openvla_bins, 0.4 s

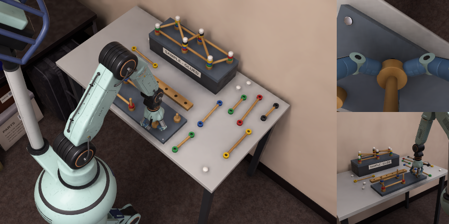R -63 62 1803, 2 56 83, -74 -55 39, 28, tips 0 -23 132, 19 11 132, -19 10 131. Base. Camera 1576, -1 -55 -83

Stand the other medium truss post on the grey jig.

128 133 135 128 128 128 23 128 128 128 128 128 128 128 128 128 128 128 128
